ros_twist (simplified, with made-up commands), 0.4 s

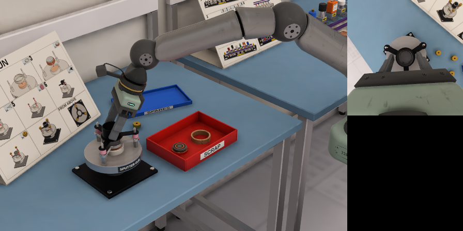R 695 -396 1004, 39 -21 -90, -49 -87 0, 63. Base. Camera 1445 669 1810, -58 -63 -51, -73 68 -2

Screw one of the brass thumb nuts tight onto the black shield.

twist: {linear: {x: -0.015, y: -0.029, z: 0.108}, angular: {x: 0.00, y: 0.01, z: 0.09}}
gripper: {position: 0.035}
cmd_vel: {linear: {x: 0.000, y: 0.000}, angular: {z: 0.000}}
